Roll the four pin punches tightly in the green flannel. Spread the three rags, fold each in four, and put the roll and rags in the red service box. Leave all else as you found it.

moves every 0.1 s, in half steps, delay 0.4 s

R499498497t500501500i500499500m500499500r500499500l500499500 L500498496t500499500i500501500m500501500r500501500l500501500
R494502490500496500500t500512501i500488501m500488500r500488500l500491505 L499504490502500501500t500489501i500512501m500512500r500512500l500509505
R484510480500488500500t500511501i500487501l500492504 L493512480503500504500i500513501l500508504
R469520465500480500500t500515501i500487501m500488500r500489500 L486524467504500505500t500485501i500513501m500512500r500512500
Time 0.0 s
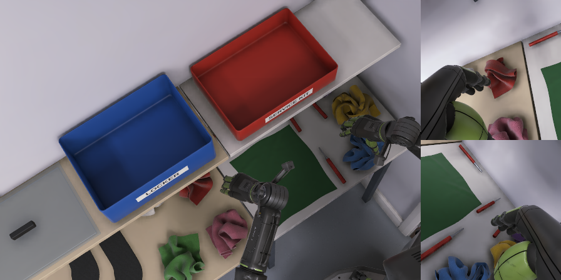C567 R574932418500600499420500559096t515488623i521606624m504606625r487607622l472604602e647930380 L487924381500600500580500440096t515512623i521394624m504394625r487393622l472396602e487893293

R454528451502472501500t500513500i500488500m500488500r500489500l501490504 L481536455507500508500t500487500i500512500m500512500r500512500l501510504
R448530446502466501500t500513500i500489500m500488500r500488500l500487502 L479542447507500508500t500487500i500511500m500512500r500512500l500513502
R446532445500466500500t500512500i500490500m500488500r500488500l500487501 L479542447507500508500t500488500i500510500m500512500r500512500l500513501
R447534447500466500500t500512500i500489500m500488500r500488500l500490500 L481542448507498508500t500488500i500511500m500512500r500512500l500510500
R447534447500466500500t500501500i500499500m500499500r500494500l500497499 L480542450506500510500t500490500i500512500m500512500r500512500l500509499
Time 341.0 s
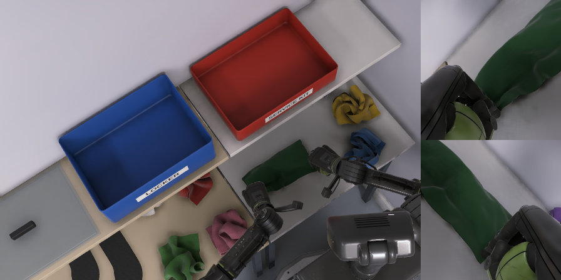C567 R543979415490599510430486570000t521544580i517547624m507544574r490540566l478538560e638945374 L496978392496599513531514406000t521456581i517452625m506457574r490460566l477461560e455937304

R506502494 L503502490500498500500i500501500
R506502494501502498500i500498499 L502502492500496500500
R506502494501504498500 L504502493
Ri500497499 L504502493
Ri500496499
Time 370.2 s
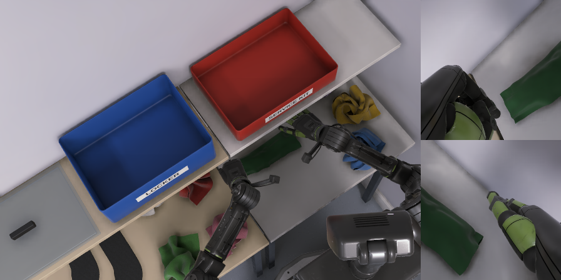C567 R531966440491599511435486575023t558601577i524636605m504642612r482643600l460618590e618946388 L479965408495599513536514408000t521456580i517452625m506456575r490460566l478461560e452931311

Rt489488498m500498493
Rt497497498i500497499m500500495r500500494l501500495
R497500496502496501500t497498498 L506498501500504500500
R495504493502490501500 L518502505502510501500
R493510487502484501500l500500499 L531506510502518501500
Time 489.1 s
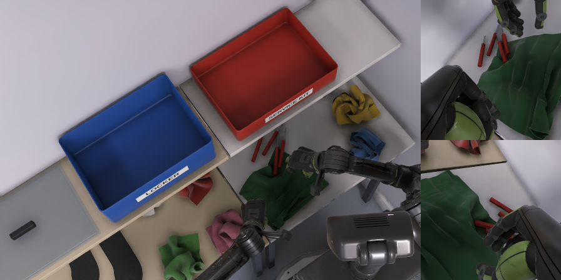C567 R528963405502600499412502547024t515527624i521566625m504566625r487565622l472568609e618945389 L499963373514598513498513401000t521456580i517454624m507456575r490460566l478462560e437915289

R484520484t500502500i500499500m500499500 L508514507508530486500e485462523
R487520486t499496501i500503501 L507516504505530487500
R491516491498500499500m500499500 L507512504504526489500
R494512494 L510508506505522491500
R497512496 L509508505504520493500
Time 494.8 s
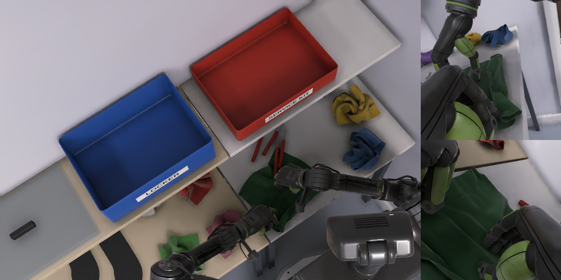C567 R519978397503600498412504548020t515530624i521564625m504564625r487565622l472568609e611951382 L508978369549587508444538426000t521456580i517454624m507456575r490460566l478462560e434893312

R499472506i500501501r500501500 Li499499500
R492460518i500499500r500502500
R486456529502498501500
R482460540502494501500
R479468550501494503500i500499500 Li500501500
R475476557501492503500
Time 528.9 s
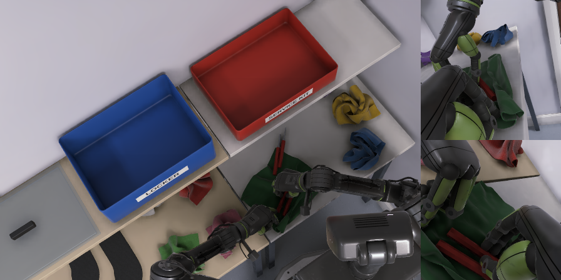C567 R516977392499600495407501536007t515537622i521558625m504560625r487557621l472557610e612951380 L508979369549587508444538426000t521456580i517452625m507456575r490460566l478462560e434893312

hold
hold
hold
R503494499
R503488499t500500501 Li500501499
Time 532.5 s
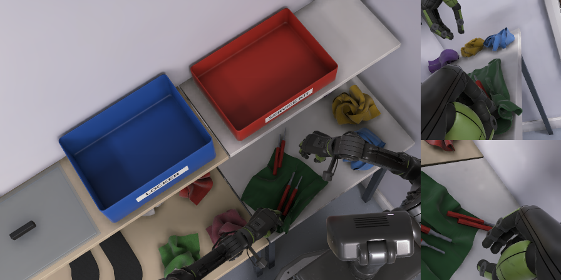C567 R538950415500600500416500555016t515531624i521562625m504562625r487563622l472565610e623941393 L512978368546587518446543428000t521456580i517452625m507456575r490460566l478462560e433902301

R508496530502508501500 L519498515
R507496529500508500500 L519498515
R507494529500510500500 L519498515
R506494526500508500500 L517498514
R505496519500506500500 L514498512
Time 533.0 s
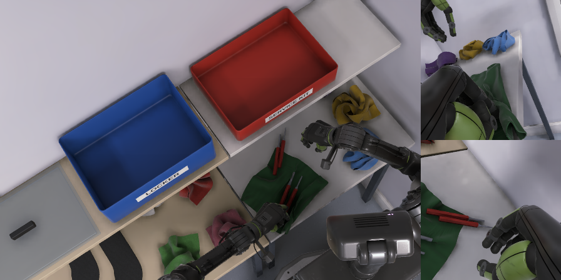C567 R540949423500600500420500560016t515531624i521562625m504562625r487563622l472565610e623939395 L517978372546587518446544428000t521456580i517452625m507456575r490460566l478462560e435907305

R504496509 L508498507
R503496504
hold
hold
hold
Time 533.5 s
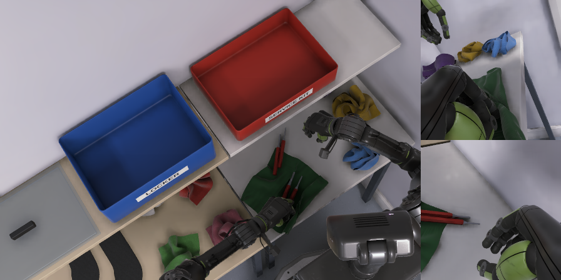C567 R542949432500600500426500567016t515531624i521562625m504562625r487563622l472565610e623938397 L522978377546587518446544428000t521456580i517452624m507456575r490460566l478462560e438910308

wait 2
R499500497
hold
R500498496
hold
R499498497
L501498498
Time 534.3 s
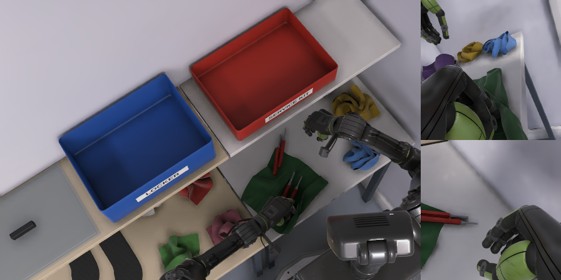C567 R542948432500600500426500567016t515531624i521562625m504562625r487563622l472565610e623938397 L523978378546587518446544428000t521456580i517452624m507456575r490460566l478462560e438911308

L505498503
L509498508
L514498512499502497500
L515498513500502496500
L518498517500502496500
L518500517500502496500
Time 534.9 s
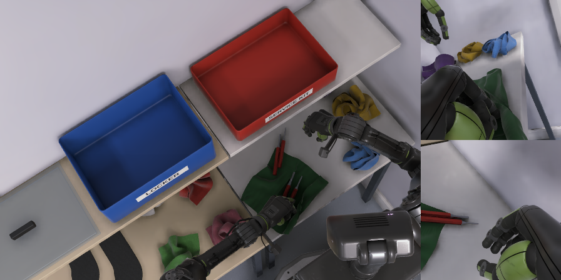C567 R542949432500600500426500567016t515531624i521562625m504562625r487563622l472565610e623938397 L523978378546587518446544428000t521456580i517452624m507456575r490460566l478462560e438911309

L518500517
L518498517501500498500
L518498517501500498500
L519498515499500497500
L519498515
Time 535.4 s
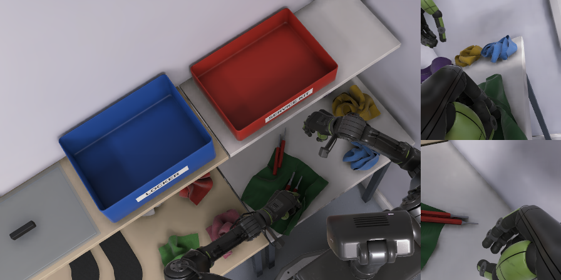C567 R542949432500600500426500567016t515531624i521562625m504562625r487563622l472565610e623938397 L528978383550585517446546429000t521456580i517452624m507456575r490460566l478462560e441912315

L518498517
L518498517
L518498517
L517498514
L517498514
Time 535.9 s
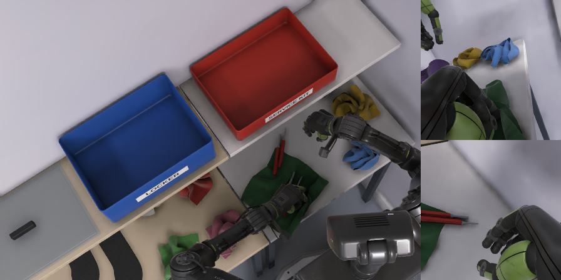C567 R542949432500600500426500567016t515531624i521562625m504562625r487563622l472565610e623938397 L533978388551584517447546429000t521456580i517452624m507456575r490460566l478462560e444914320

L514498512
L510498510
hold
hold
hold
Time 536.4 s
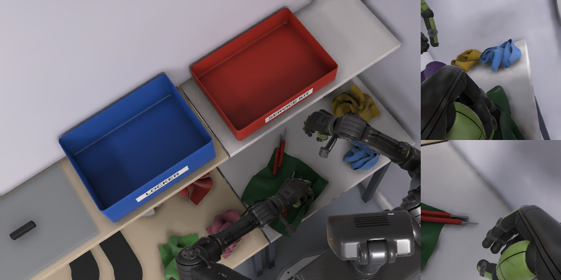C567 R542949432500600500426500567016t515531624i521562625m504562625r487563622l472565610e623938397 L538978393551584517447546429000t521456580i517452624m507456575r490460566l478462560e448916325

hold
hold
L500498496
hold
L499498497
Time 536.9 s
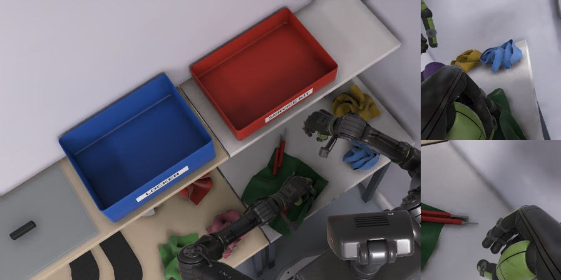C567 R542949432500600500426500567016t515531624i521562625m504562625r487563622l472565610e623938397 L539978394551584517447546429000t521456580i517452624m507456575r490460566l478462560e449916326

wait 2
L503498502
L508498507
L515496511
L519496515
L521498516
L521498516
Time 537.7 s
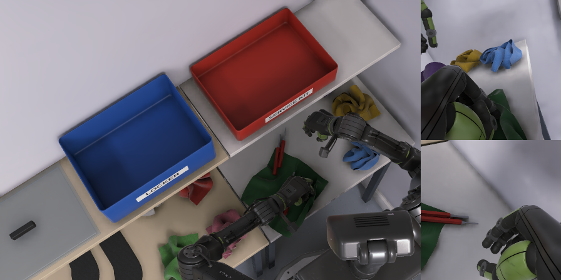C567 R542949432500600500426500567016t515531624i521562625m504562625r487563622l472565610e623938397 L539978394551584517447546429000t521456580i517452624m507456575r490460566l478462560e449916326

L519498515501500498500
L519496515
L518498517
L521496516
L519496515
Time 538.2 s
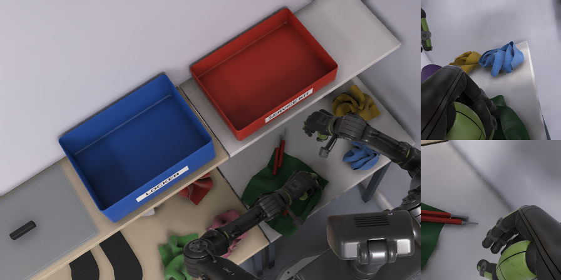C567 R542949432500600500426500567016t515531624i521562625m504562625r487563622l472565610e623938397 L544978399551584517447546429000t521456580i517452624m507456575r490460566l478462560e453918330

L520496513502500501500
L518492512
L515484511501498503500
L509474508502494505500
L506466501501492507500
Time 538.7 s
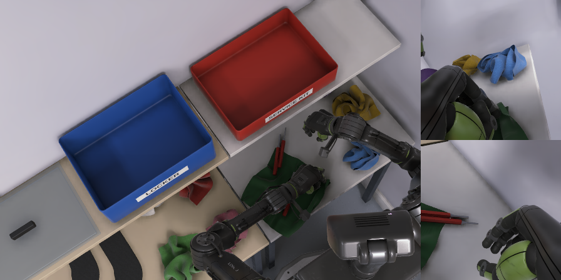C567 R542949432500600500426500567016t515531624i521562625m504562625r487563622l472565610e623938397 L549978404552584517447547429000t521456580i517452624m507456575r490460566l478462560e458919335

L493460496500490509500
L480458491499486511500
L464458482499480513500
L447458475498476515500
L434460470496474516500
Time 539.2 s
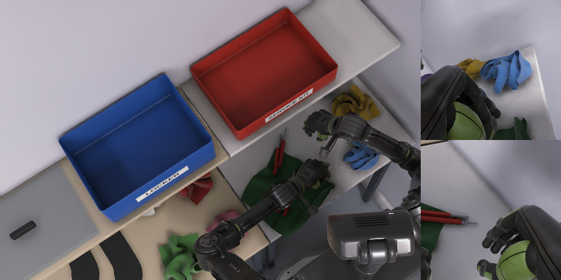C567 R542949432500600500426500567016t515531624i521562625m504562625r487563622l472565610e623938397 L553974407549585519447546428000t521456580i517452624m507456575r490460566l478462560e460923334

L429462467495472518500
L427464466495470518500
L428464464495472518500
L428466464495472518500
L428470464494472515500
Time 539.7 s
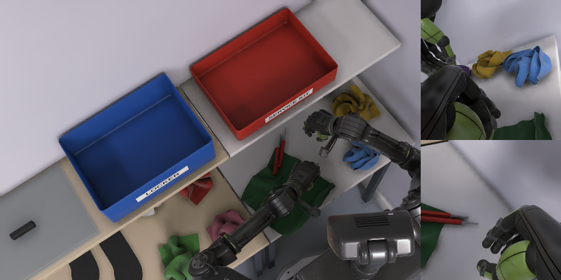C567 R542949432500600500426500567016t515531624i521562625m504562625r487563622l472565610e623938397 L541962402532591525457537418000t521456580i517452624m507456575r490460566l478462560e456929322

L426476461491472511500
L426484456491472509500
L427492454491472504500
L426496452489472503500
L427498450490472501500e472474448
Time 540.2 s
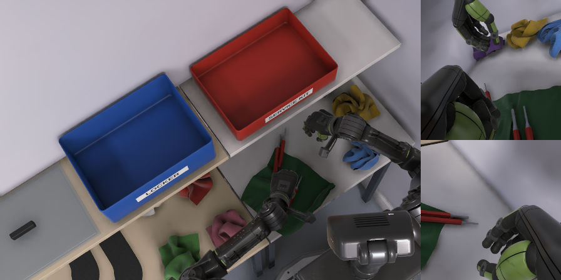C567 R542949432500600500426500567016t515531624i521562625m504562625r487563622l472565610e623938397 L520953393511596526476528407000t521456580i517452624m507456575r490460566l478462560e449927312

L428498453490474501500
L441498462490480501500
L458498472493484501500
L479500484
hold
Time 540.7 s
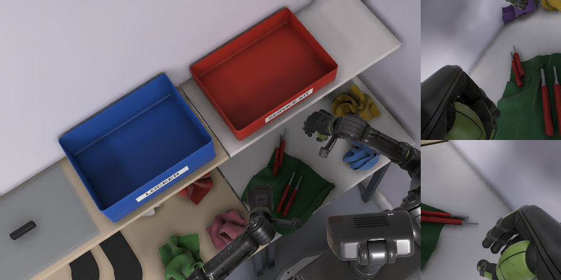C567 R542949432500600500426500567016t515531624i521562625m504562625r487563622l472565610e623938397 L501951382501598520499520402000t521456580i517452624m507456575r490460566l478462560e441922298

hold
hold
hold
hold
hold
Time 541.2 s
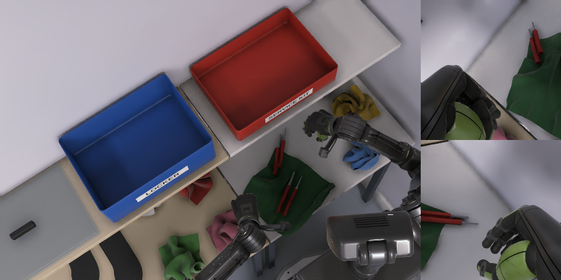C567 R542949432500600500426500567016t515531624i521562625m504562625r487563622l472565610e623938397 L489951374499599514513514402000t521456580i517452624m507456575r490460566l478462560e438918290

L502498501
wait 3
R488510493504498500500t500505500i500497500m500495500r500495500l500493499 L496510507503496502500
R475522488507496499500 L492522518506492501500
R460536482508494498500i500497500r500495500l501494500 L488536530509488500500
R448548478511492497500t500504500i500496500m500495500r501495500l501495500 L483546539512486502500
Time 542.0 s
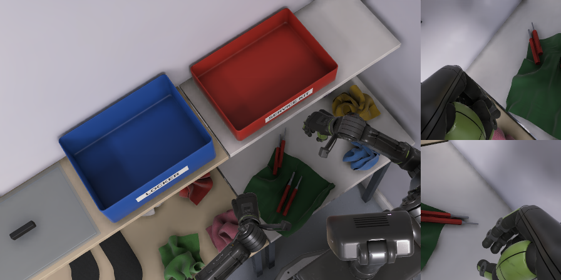C567 R542949432500600500426500567016t515531624i521562625m504562625r487563622l472565610e623938397 L490951375498599514513514402000t521456580i517452624m507456575r490460566l478462560e438918291

R445552476513490498500t500504500m500495500r500495500l500495500 L483550539511486504500
R449550476513492498500i500496500r500495500l500495500 L485546535510486503500
R458546481510494499500t500504500i500496500m500495500r500496500 L489542528508488502500
R468542484509494500500t500504500i500496500 L492538518508492502500e516518504
R478538490507496499500i500496500 L496534511506494501500
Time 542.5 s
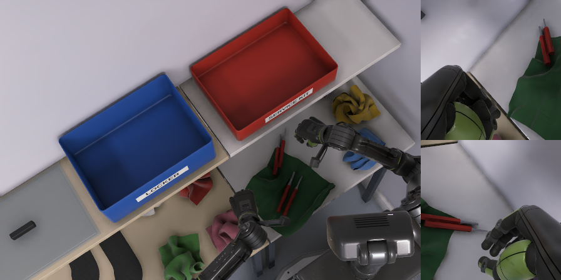C567 R535955429501600505423498564007t515536624i521559625m504558625r487558622l472558609e618942394 L487957380496598519520519404000t521456580i517452624m507456575r490460566l478462560e442924292

R490534494503498499500t500502499i500499499 L499530506
R497530498t500507498i499496499m500498499 L499528502
R501528498t501513495i499494497m500497498 L500522500
R501522498t500505499i500498500m500499500 L501518498
R501516498t500503499 L501514498
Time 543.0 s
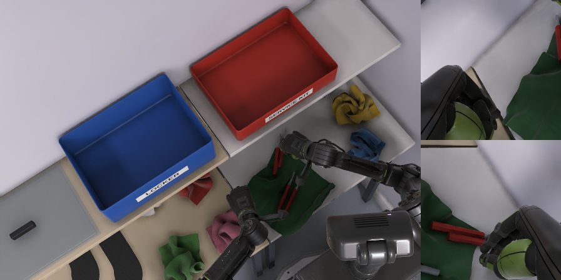C567 R523968425502599515419493558000t516541624i521554625m504551625r487551622l472553609e612946389 L483970389492596526529527408000t521456580i517452624m507456575r490460566l478462560e447931293

hold
R501500498m500499499
Ri499497499
hold
hold
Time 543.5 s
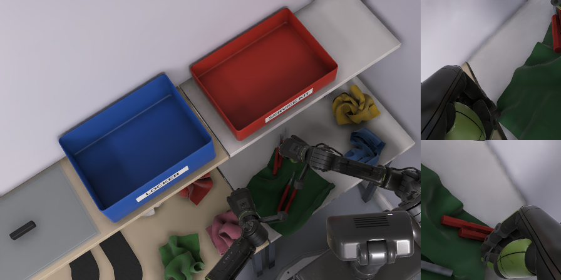C567 R522976424502599515419493558000t515543624i521554626m504550625r487551622l472553609e613948387 L483977389492596526530528409000t521456580i517452624m507456575r490460566l478462560e449933292

hold
hold
R502496501
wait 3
R501500498 L503498499
L503500499
R500502496 L505502498
R500504496 L507502499
R499504497t501506498i500496498m500498499r500496500l500496500 L507500499499500502500
